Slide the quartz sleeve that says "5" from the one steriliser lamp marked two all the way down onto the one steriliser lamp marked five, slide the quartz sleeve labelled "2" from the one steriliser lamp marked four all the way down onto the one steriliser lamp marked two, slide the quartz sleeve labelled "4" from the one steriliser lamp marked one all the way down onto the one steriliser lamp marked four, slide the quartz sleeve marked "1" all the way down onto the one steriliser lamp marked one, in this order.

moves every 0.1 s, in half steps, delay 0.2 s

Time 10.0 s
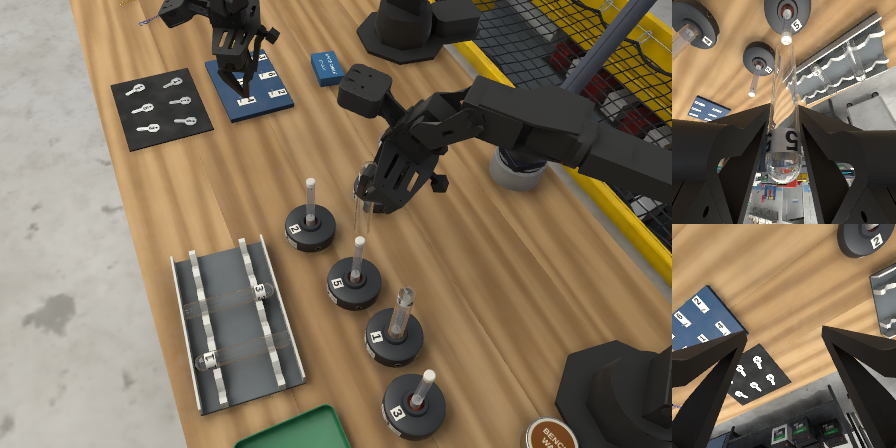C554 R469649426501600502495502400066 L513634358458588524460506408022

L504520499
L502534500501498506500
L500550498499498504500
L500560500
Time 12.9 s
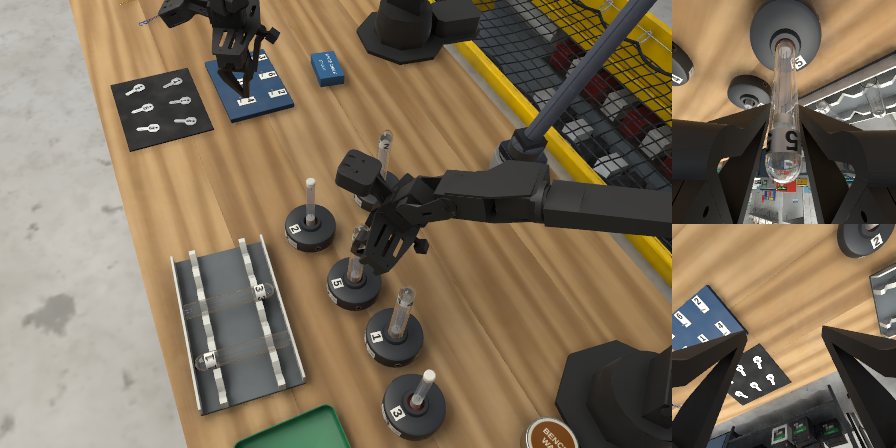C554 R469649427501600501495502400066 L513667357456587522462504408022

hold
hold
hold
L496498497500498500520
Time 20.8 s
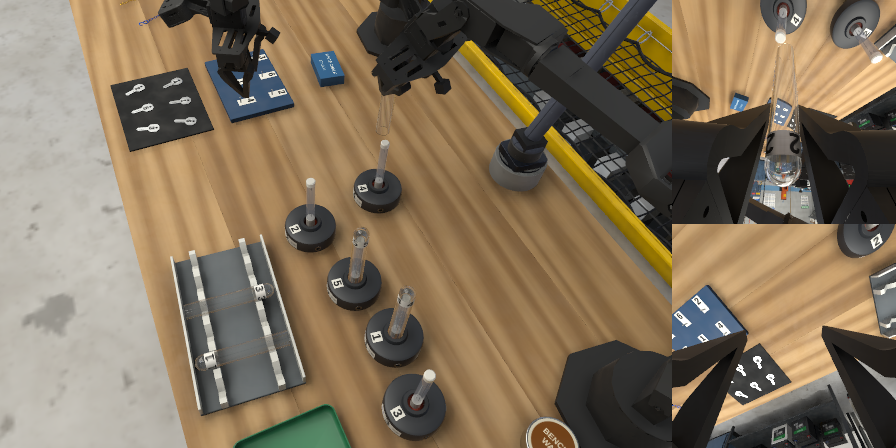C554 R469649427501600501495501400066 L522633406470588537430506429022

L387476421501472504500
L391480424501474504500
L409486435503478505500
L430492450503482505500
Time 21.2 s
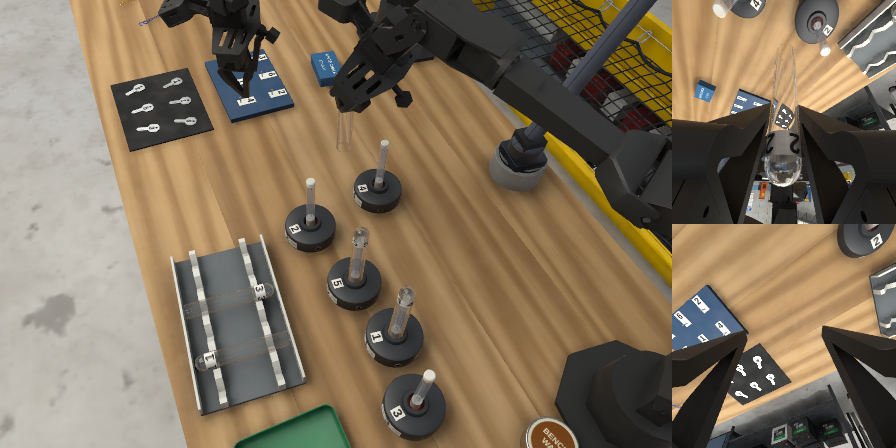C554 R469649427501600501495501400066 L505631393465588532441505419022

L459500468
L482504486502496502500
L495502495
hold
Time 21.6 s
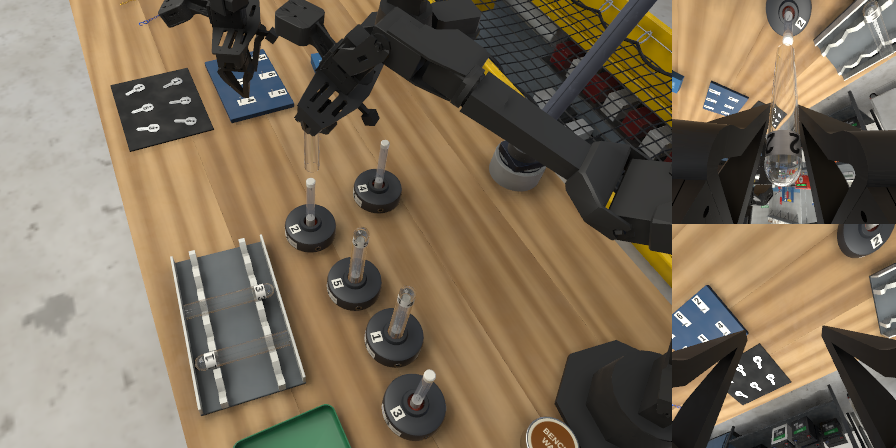C554 R469649427501600501495501400066 L495633385462588528449505414022

hold
hold
L502476498503500505500
L506470499504500509500
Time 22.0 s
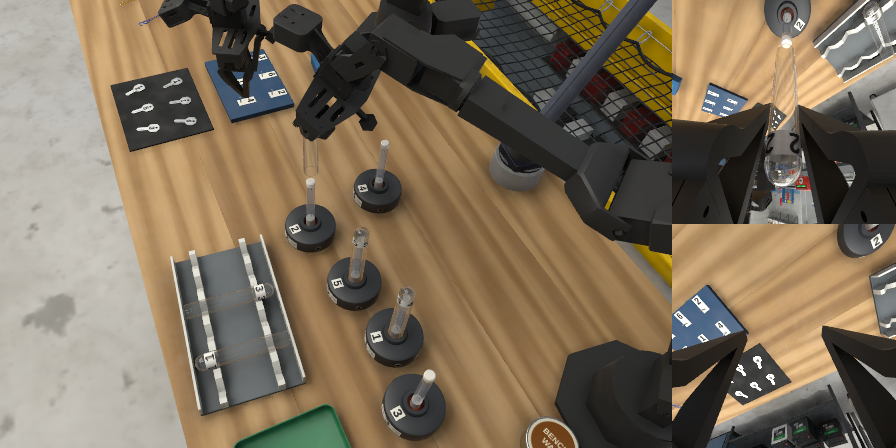C554 R469649427501600501495501400066 L495635385463588528449505414022

L508478500
L508486502
L508490502
L506498499504500509500
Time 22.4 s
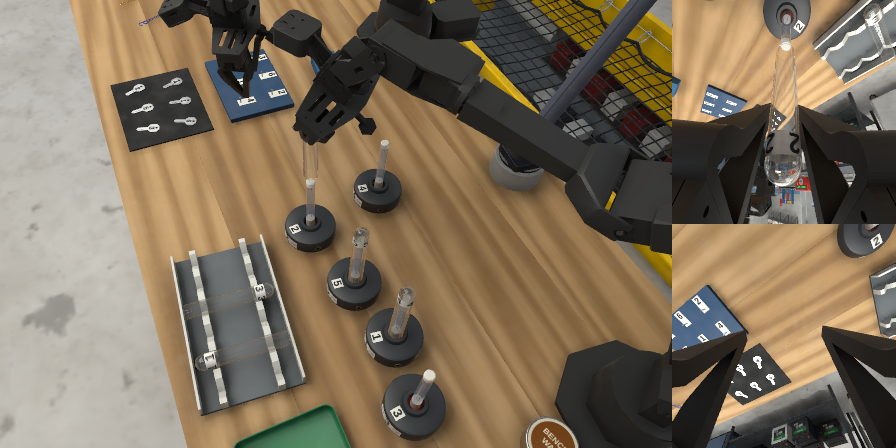C554 R469649427501600501495501400066 L495637385463589527449505414022

L503508496504498509500
L501518496
L498540500503498507500
L496558501501498504500
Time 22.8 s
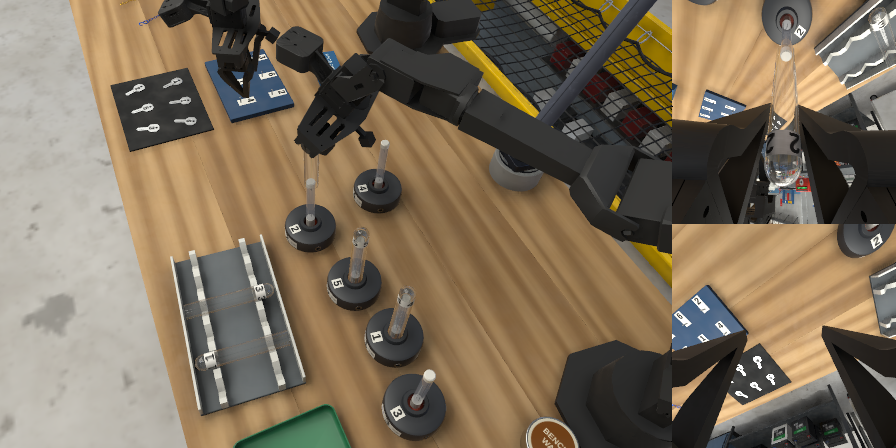C554 R469649427501600501495501400066 L495644385462588527449505414022

L496570501
L498578502502498502500
L500574502
L500560500
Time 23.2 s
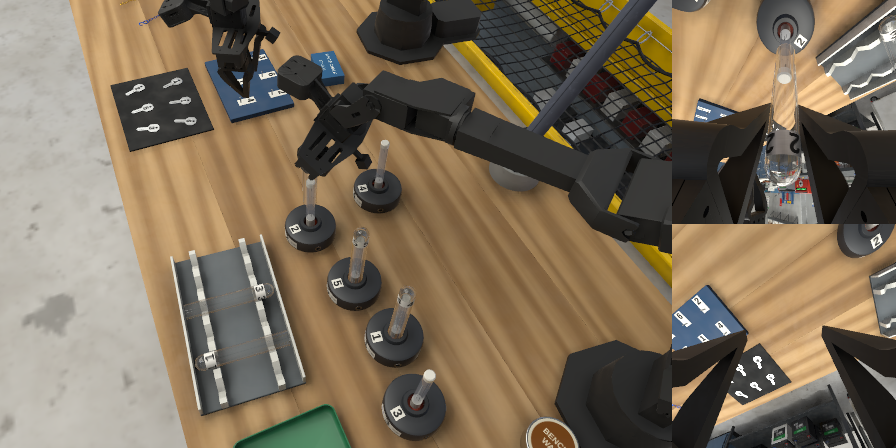C554 R469649427501600501495501400066 L494653385461588527450504413022

L500536502
L500518502
L497504504502500502500
hold
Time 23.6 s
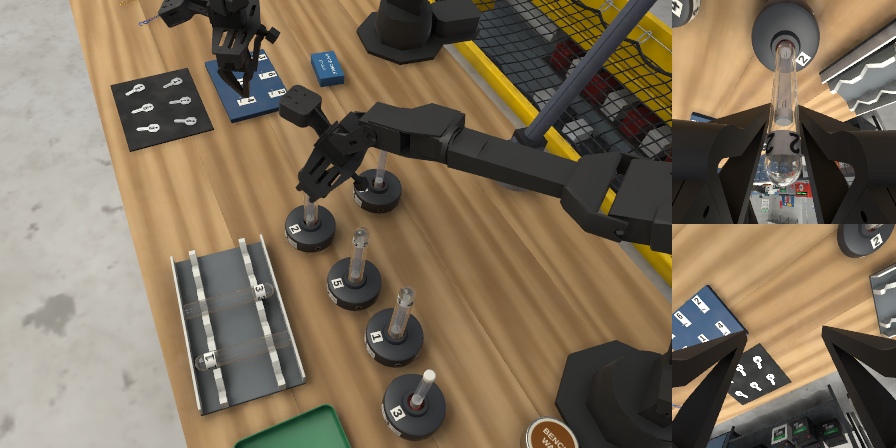C554 R469649427501600501495501400066 L495666384461588526451504413022

hold
hold
L495484507503500505500
L492482509
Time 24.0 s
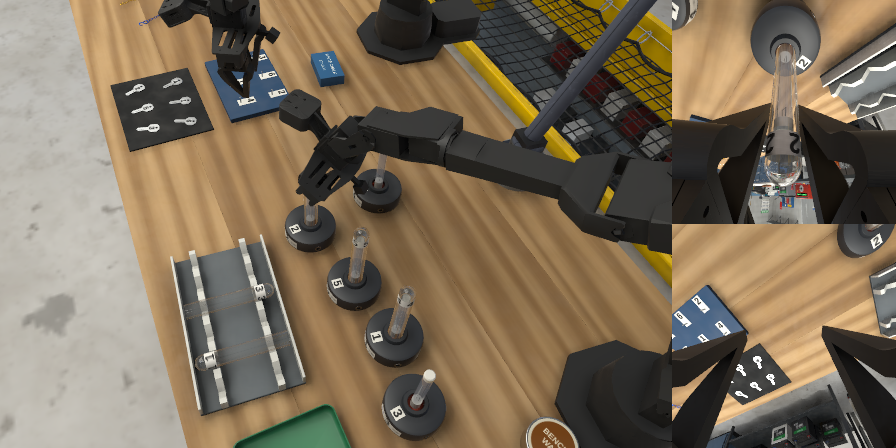C554 R469649427501600501495501400066 L495667384462589526451504413022

L495494507
L499504506502500502500
L499506504
L500508502
hold
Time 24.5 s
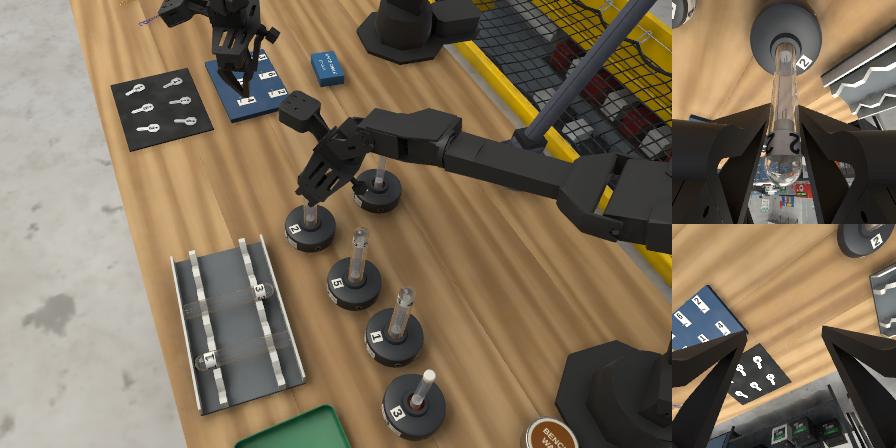C554 R469649427501600501495501400066 L494668385461588526451504413022

hold
hold
L500498500500500500520
hold
hold
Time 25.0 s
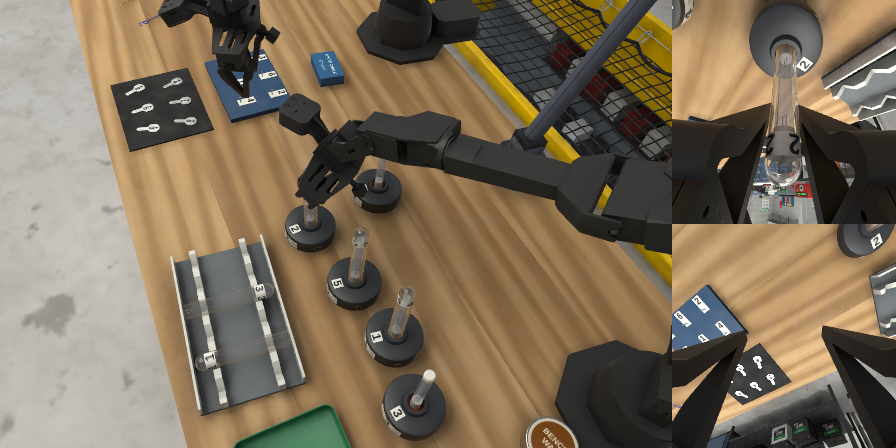C554 R469649427501600501495501400066 L494669385461588526451504413022

hold
L500490502502500502500
hold
hold
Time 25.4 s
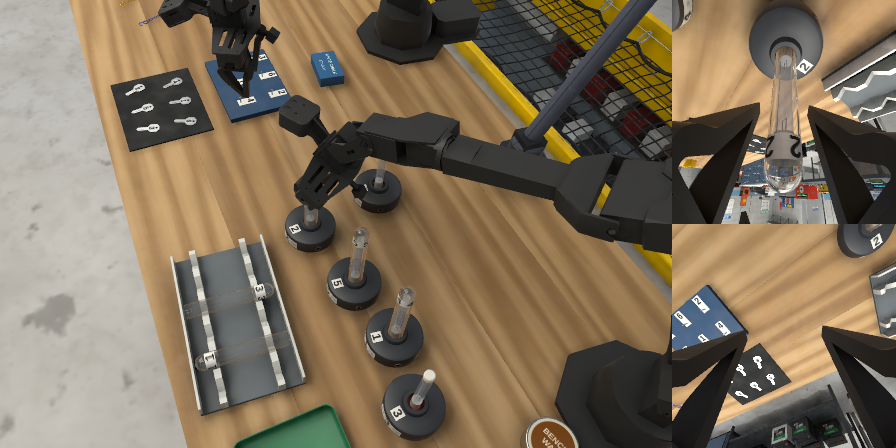C554 R469649427501600501495501400066 L494670385462589526451504413042

hold
hold
L497458504505500507500
L495428505506500509500
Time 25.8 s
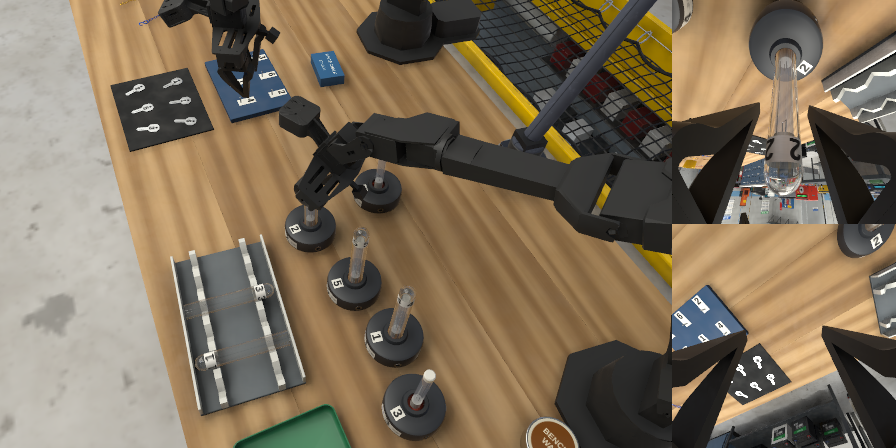C554 R469649427501600501495501400066 L494670385462589526451504413042

L495402505
L495376507508502512500
L495364505
L498364502
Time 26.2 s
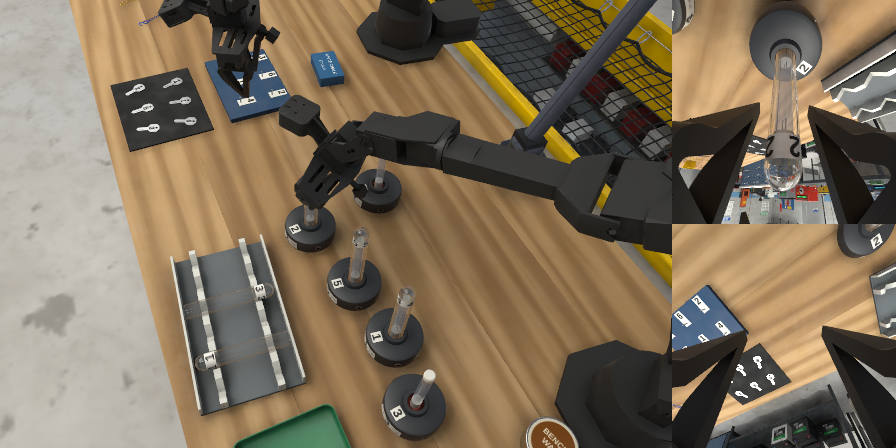C554 R469649427501600501495501400066 L495669385462589526451504413042

L499368494
L504374480506498509500
L516392450507494507500
L530412420505488507500
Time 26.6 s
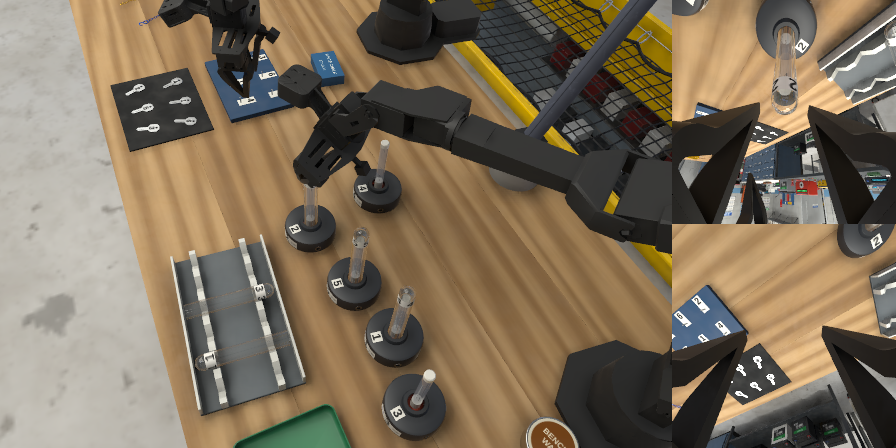C554 R469649427501600501495501400066 L495655385461588527450505413042

L546430391505484505500
L557446375505480505500
L568456369505480507500
L574464370505478507500
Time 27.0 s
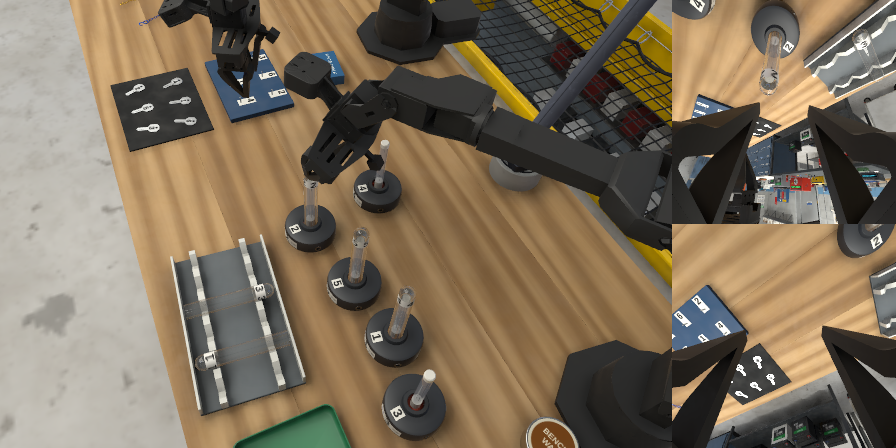C554 R469649427501600501495501400066 L498646376460588526454505411042

L583476376505480507500
L588488381503480505500
L595500390503480505500
L595512400503482505500
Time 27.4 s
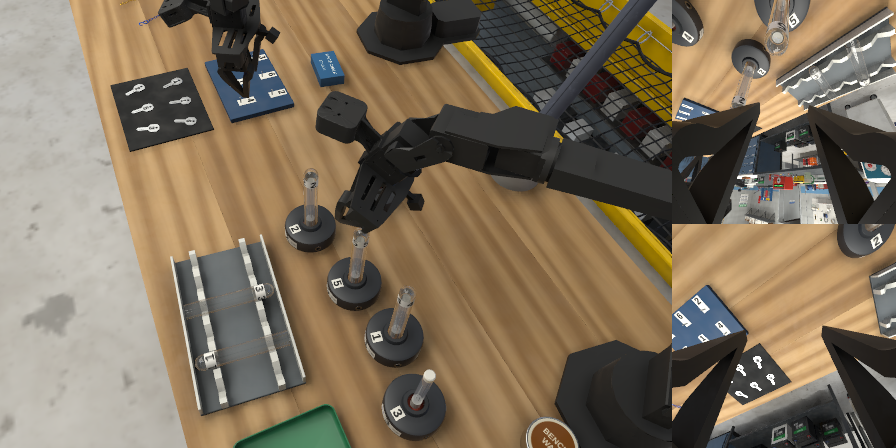C554 R469649427501600501495501400066 L509643355457588522464506407042

L581520420503484505500
L562522441503488505500
L537518465501492504500
L518512481
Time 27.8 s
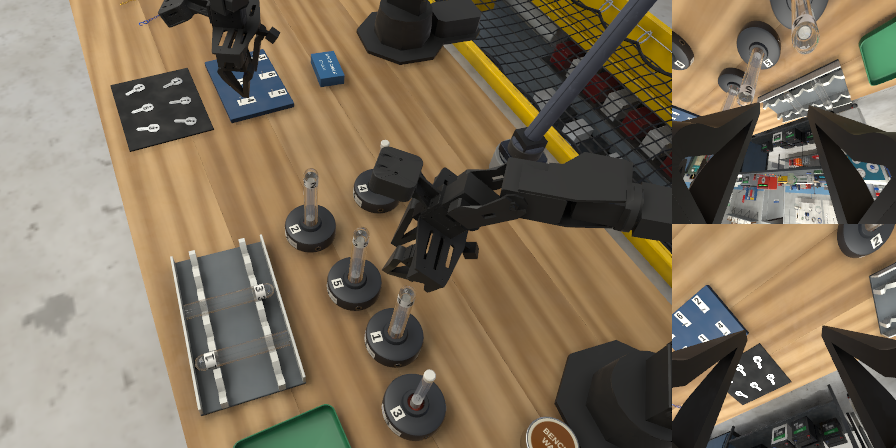C554 R469649427501600501495501400066 L524647339455588518473506404042

hold
L499494494501498506500
hold
hold
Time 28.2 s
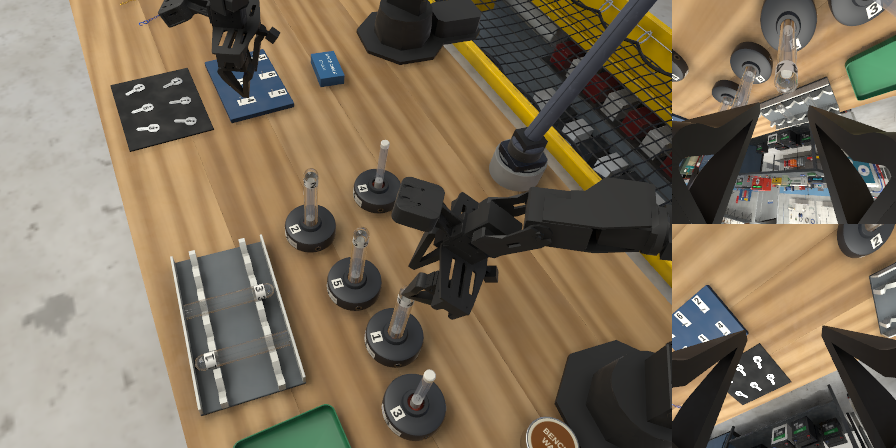C554 R469649427501600501495501400066 L529651334455588517476506403042

L498498498499500504500
L498512500500500502500
L498526500
L496538501
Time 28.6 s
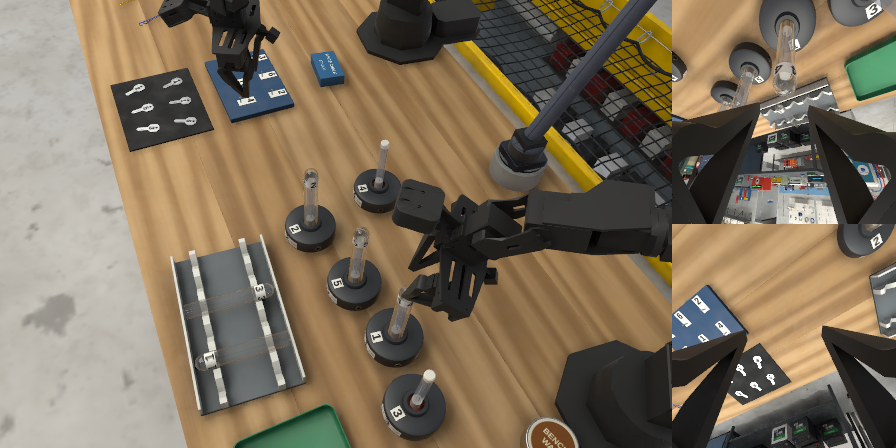C554 R469649427501600501495501400066 L528652334455588516477506403042

L498548500500500500500
L498552500
L498552500
L496550499500498502496
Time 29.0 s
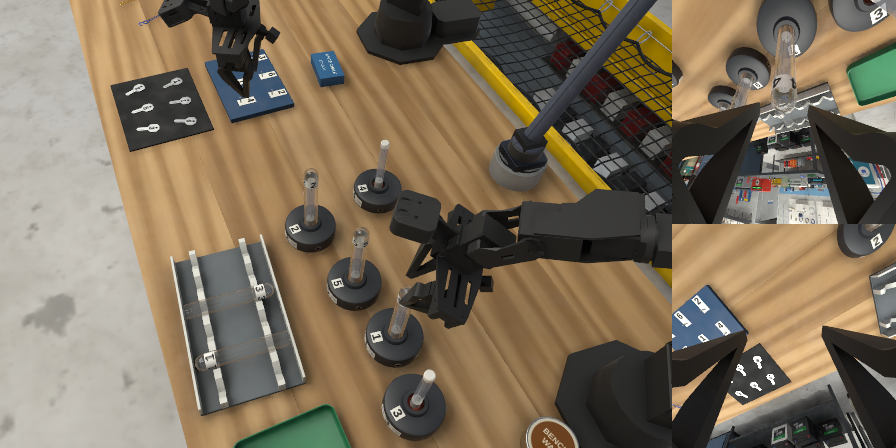C554 R469649427501600501495501400066 L528657334455588516477506403042

L494546499
L496538499500498502490
L496524501
L496512501502500502497
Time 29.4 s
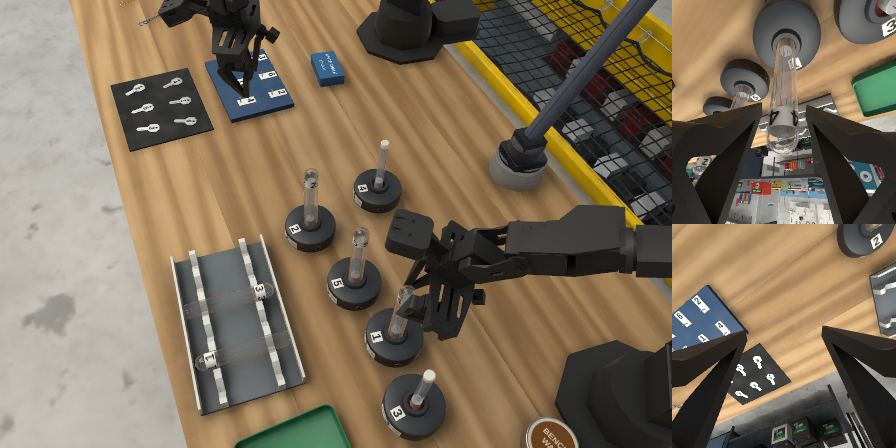C554 R469649427501600501495501400066 L528666334455588516477506403038

L498504502
hold
L498496500
hold
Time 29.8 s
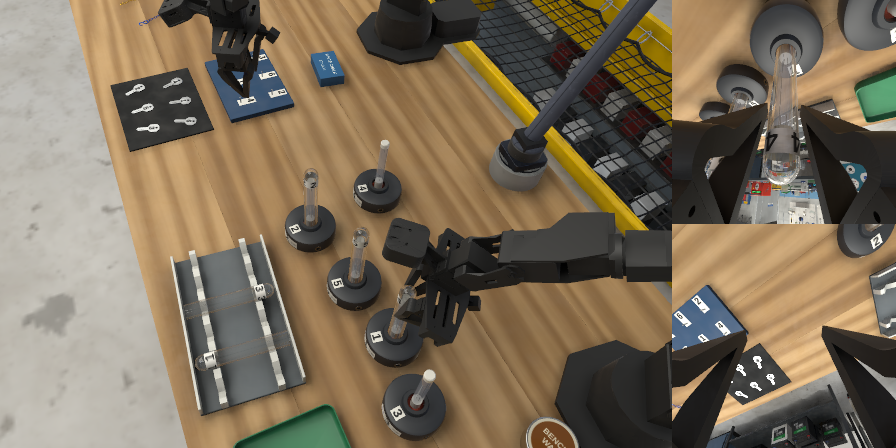C554 R469649427501600501495501400066 L528669334455588516477506403029

L496494499500500502490
hold
L496494499500500502493
hold
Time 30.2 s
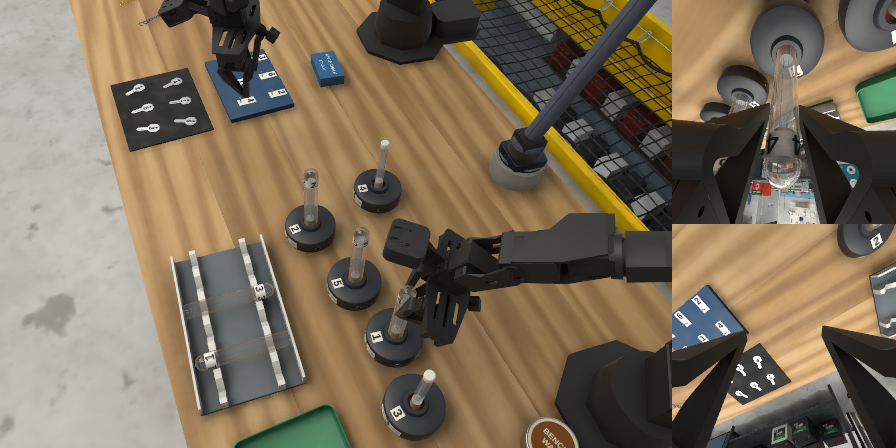C554 R469649427501600501495501400066 L528670334455588516477506403023

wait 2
L492478500501500504500
L489462502503500507500
L489440502
L489416502502500509500
L491394502
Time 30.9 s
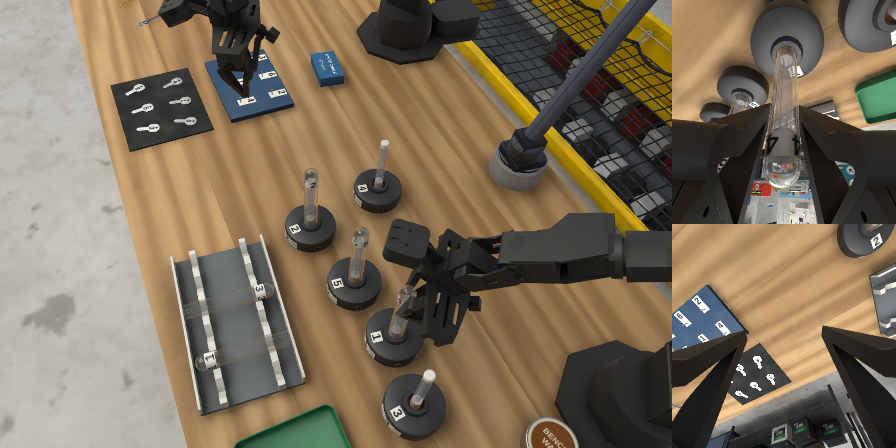C554 R469649427501600501495501400066 L528669334456588516477506403022

L495378503502502509500
L495368503
L495366503
L496370501503502507500
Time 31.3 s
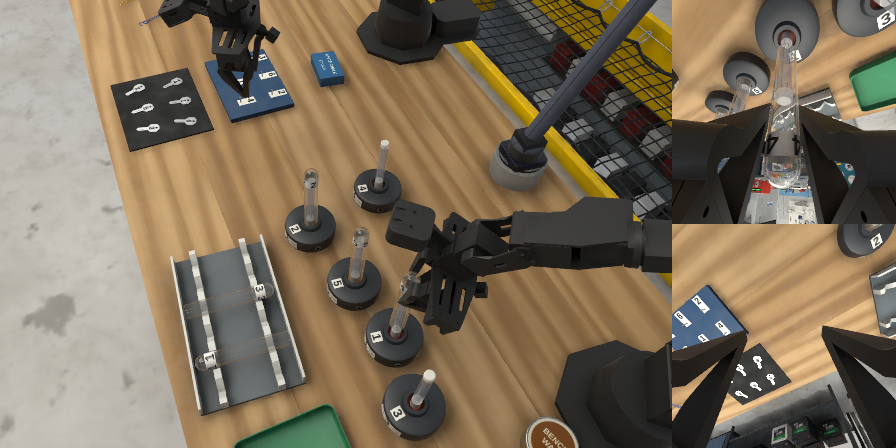C554 R469649427501600501495501400066 L528659334455588516477506403022

L496378501503502507500
L495394513501504504500
L494412529501508504500
L496434562501514504500
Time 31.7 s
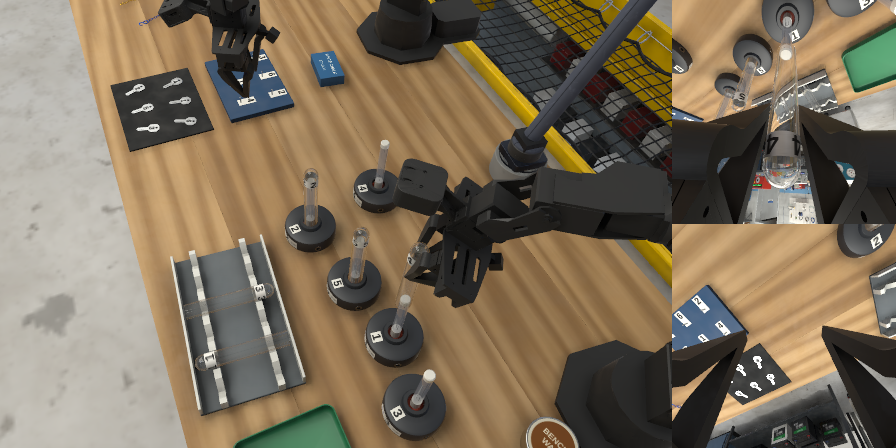C554 R469649427501600501495501400066 L528642334455588517476506403022

L495454597500522502500
L494468623500526502500
L493476639501530504500
L492482643501530504500
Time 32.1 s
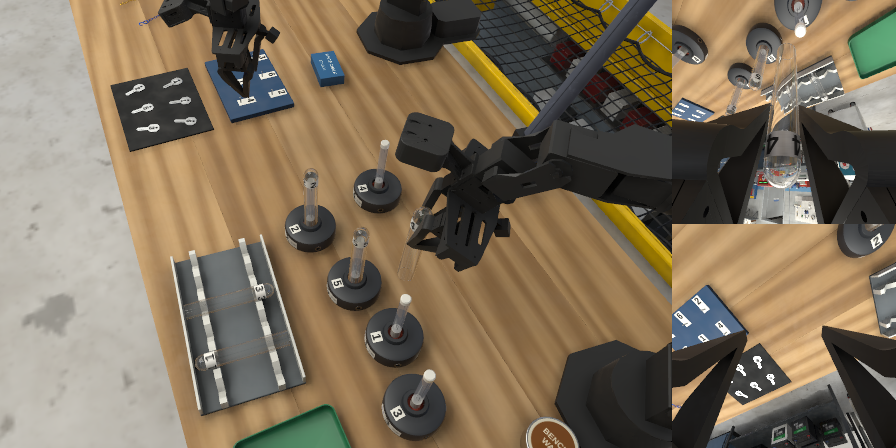C554 R469649427501600501495501400066 L527632341456588519470506405022

L494482646501530504500
L494482648503532505500
L497482650503532505500
L495484650503532505500
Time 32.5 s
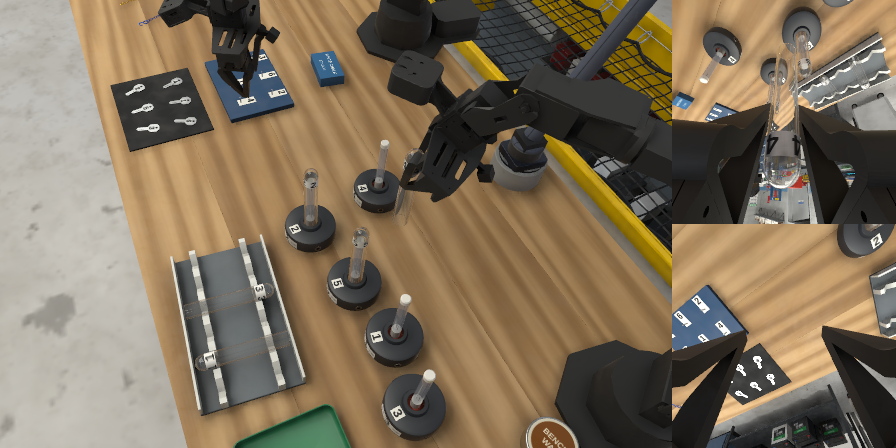C554 R469649427501600501495501400066 L527631360460588525457506410022

L495482650504532503500
L496482646504532503500
L498484634504530503500
L499488610504524503500
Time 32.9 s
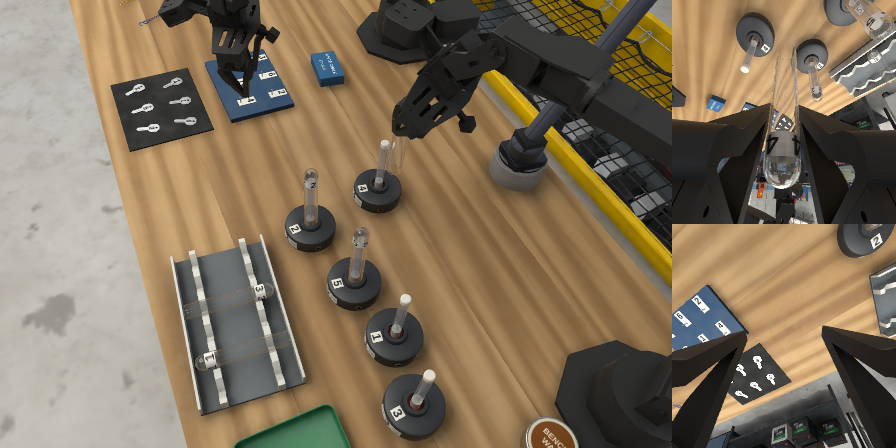C554 R469648427501600501495501400066 L526631387465588532440506420022

L500494582504518503500
L499496549
L497498524
hold
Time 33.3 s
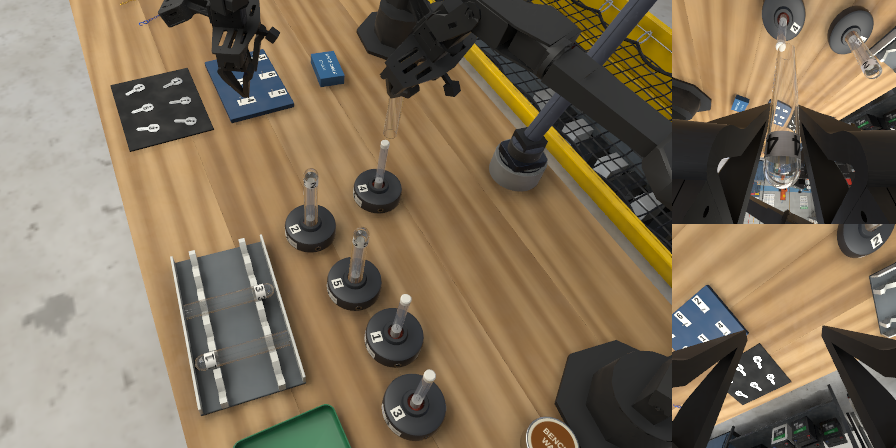C554 R469648427501600501495501400066 L526632405471588537429506430022

L497488506
hold
hold
L500488500504500503500
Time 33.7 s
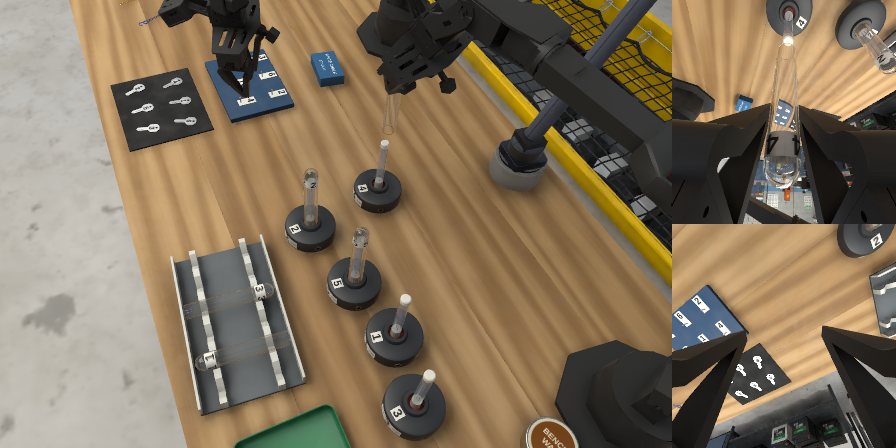C554 R469648427501600501495501400066 L526634408471588537428506431022

L501488496
L499494496
L499500494505500505500
L497504493
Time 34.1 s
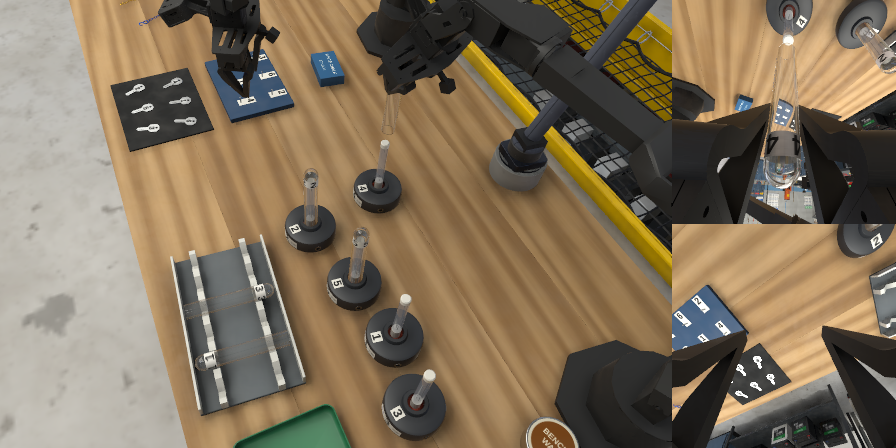C554 R469648427501600501495501400066 L526634408471588538428506431022

L497504493
L499500494507498505500
L501504494
L500526498505498505500
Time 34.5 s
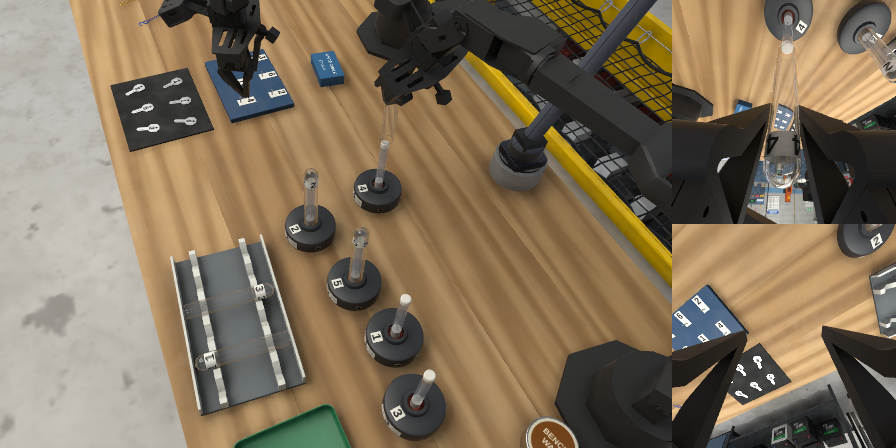C554 R469648427501600501495501400066 L526640408472588537428506431022

L498550500504498503500
L496560499
L496566499502498502500
L496568499
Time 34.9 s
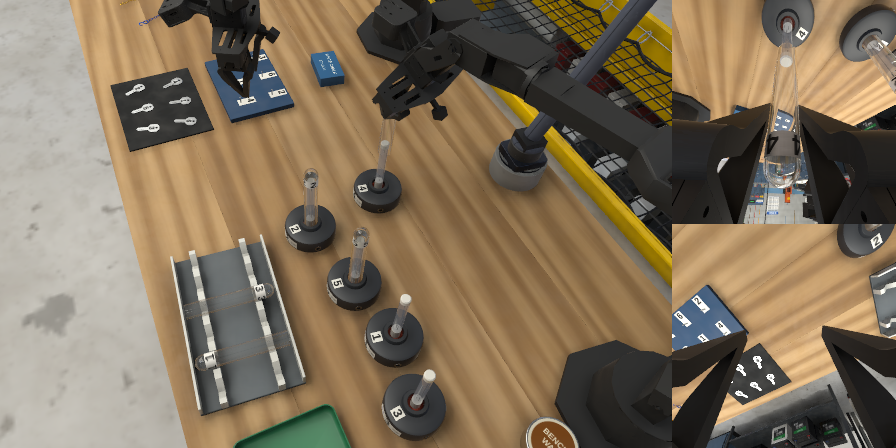C554 R469648427501600501495501400066 L526647407471588537429506430022

L498566500
L498556502
L496544501
L496528501
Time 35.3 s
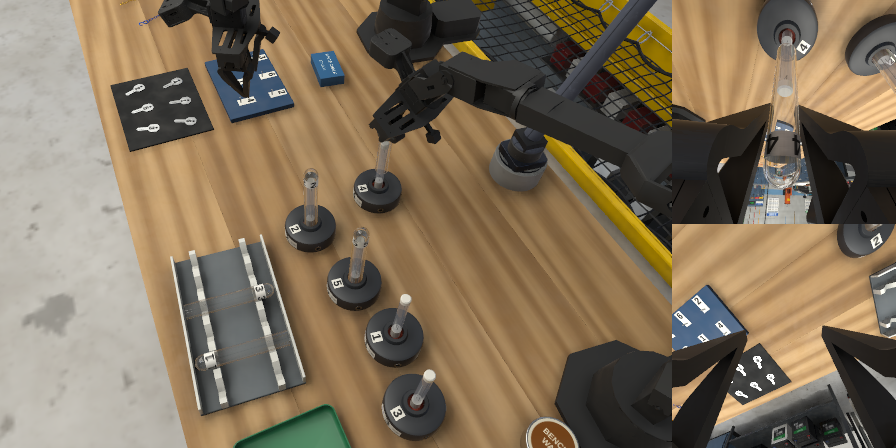C554 R469648427501600501495501400066 L525659407471588537429506430022

L498516502
hold
hold
hold
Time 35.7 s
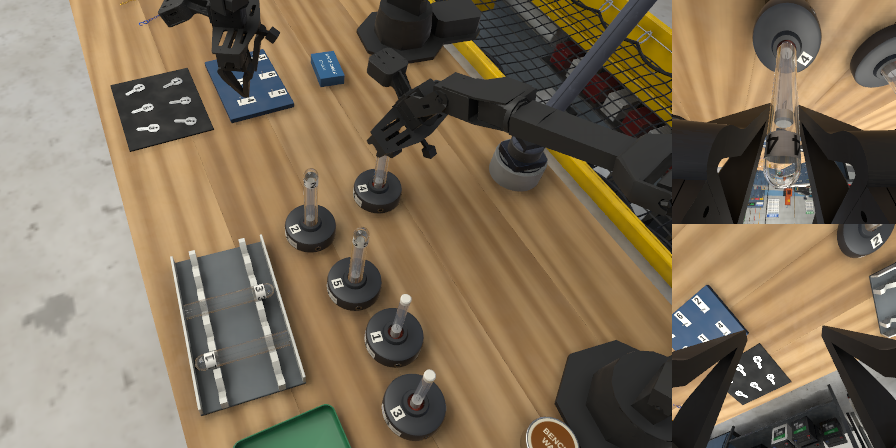C554 R469648427501600501495501400066 L525666407471588536429505430022

hold
L493486505504500503500
L490484508
L490490508
L493494507
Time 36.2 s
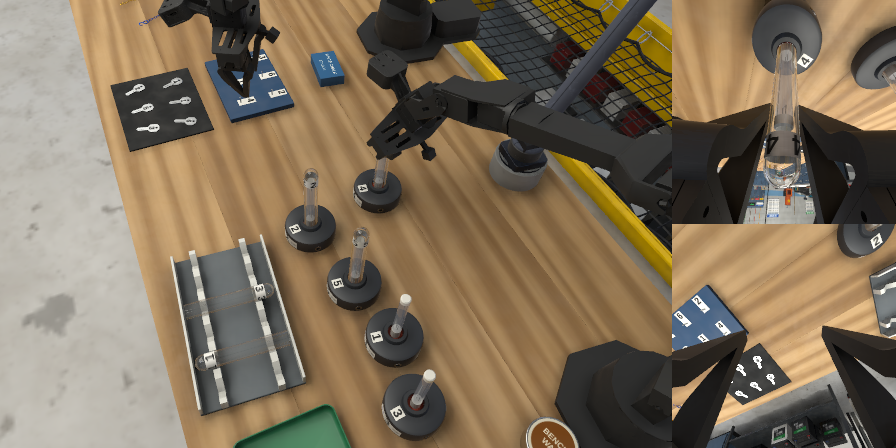C554 R469648427501600501495501400066 L525667407471588536429505430022

L495500505504500503500
L495504503
L498508500
L498508500
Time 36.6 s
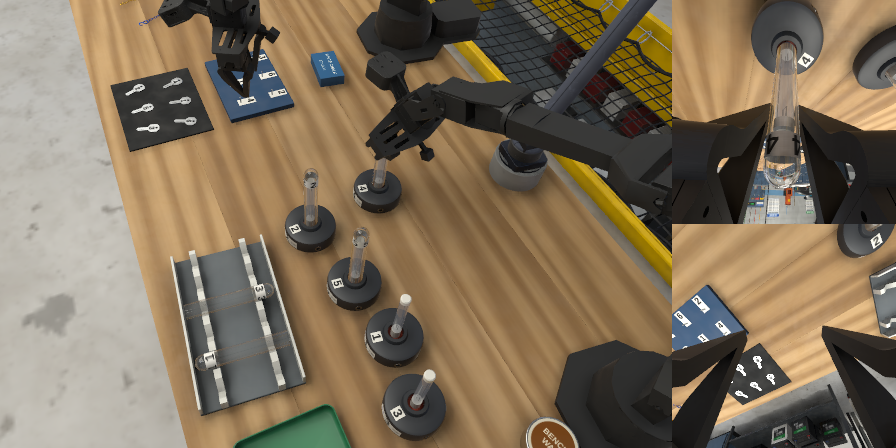C554 R469648427501600501495501400066 L525668407470588537429506430022

hold
hold
hold
L498496500500498500520
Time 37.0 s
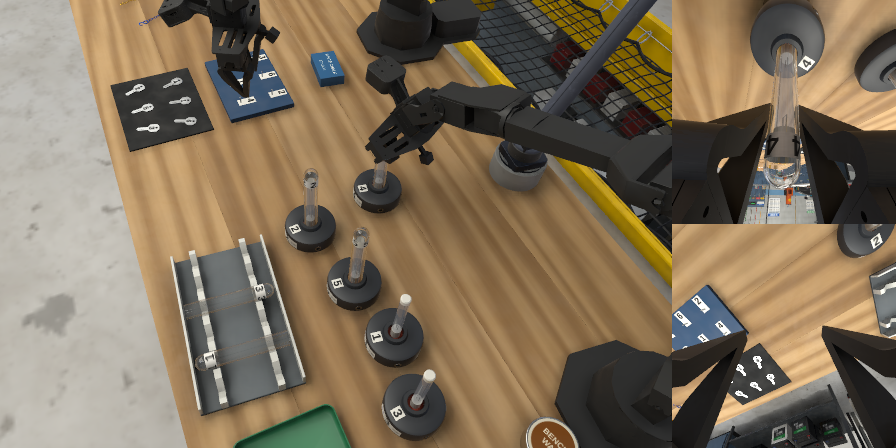C554 R469648427501600501495501400066 L525670407470588537429505430022

hold
hold
L498492502502500502500
hold
hold
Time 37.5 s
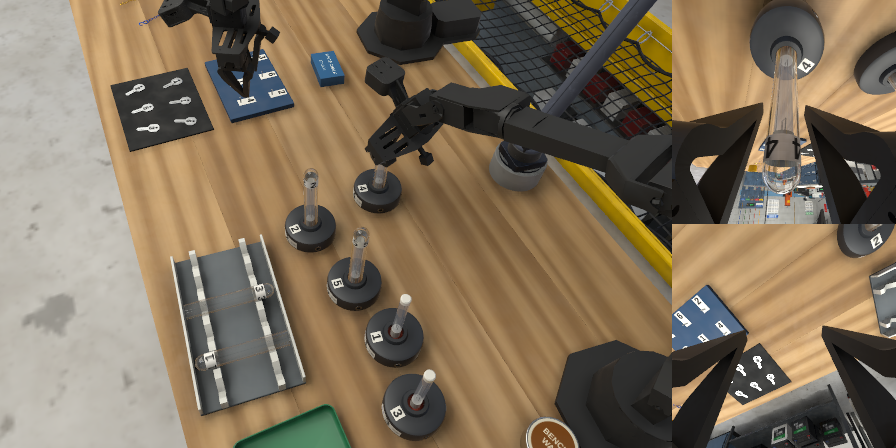C554 R469648427501600501495501400066 L525670407471589536429506429041

hold
hold
hold
hold
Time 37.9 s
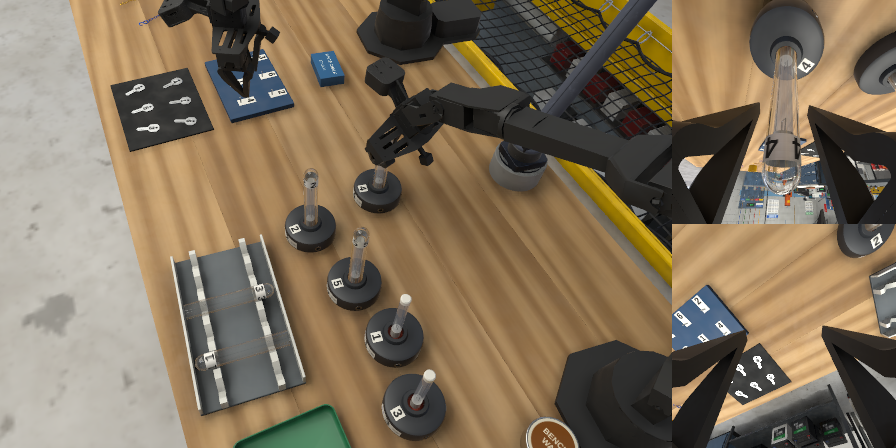C554 R469648427501600501495501400066 L525670407471588536429505429042

L495464503505500505500
L493438505507500507500
L493416505509502508500
L493392507
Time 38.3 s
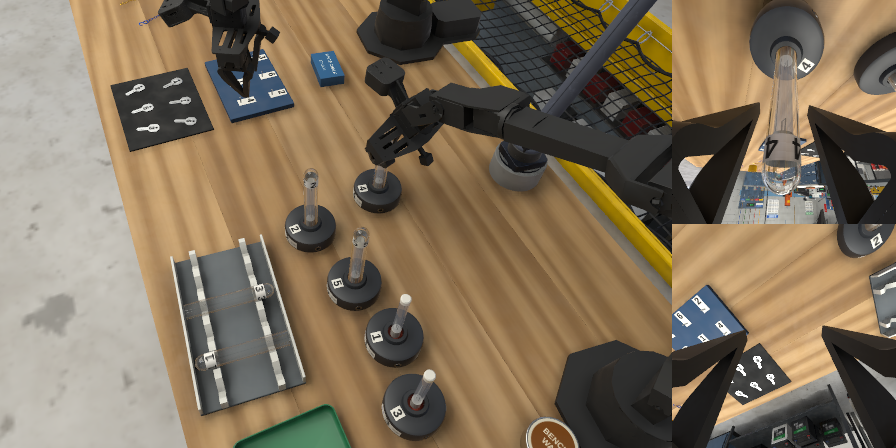C554 R469648427501600501495501400066 L525670407471588536429505429042

L495374505
L495370503
L486378497507496503500
L472390488506492501500
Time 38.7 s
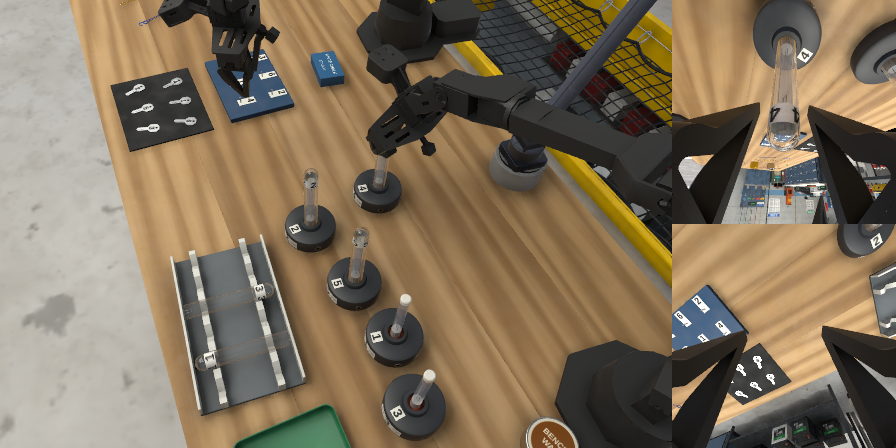C554 R469648427501600501495501400066 L525663408471588537429505430042

L445404471505482497500
L420418452503472494500
L398438429502462490500
L383450412503458486500
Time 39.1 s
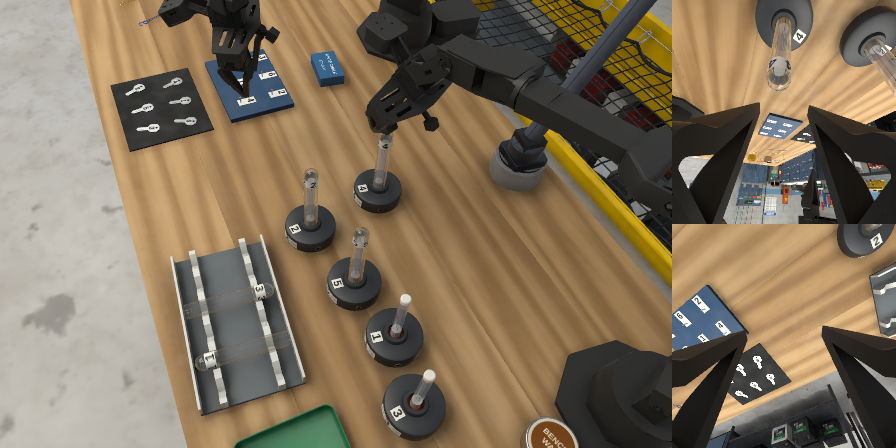C554 R469648427501600501495501400066 L522650407471588537431507428042

L378460397503454486500
L378470386503452486500
L389486379503452486500
L403500373503452486500
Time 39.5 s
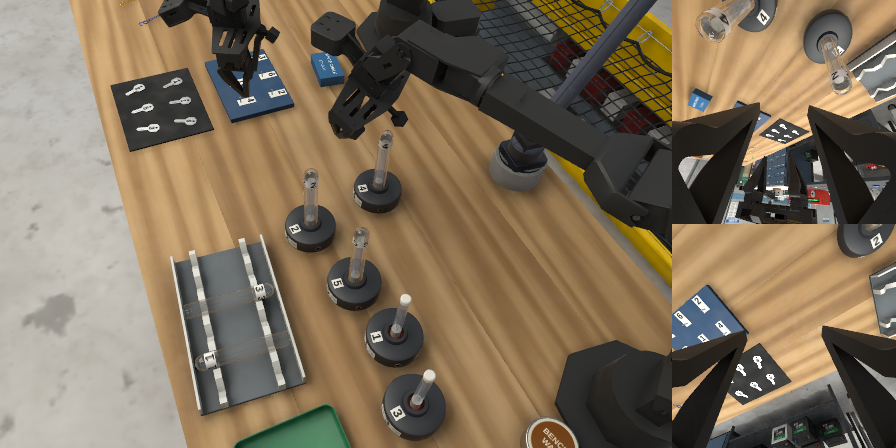C554 R469648427501600501495501400066 L506643395471591530448511415042

L418514368504454489500
L426526365504454489500
L430536366504454491500
L432550370504456489500
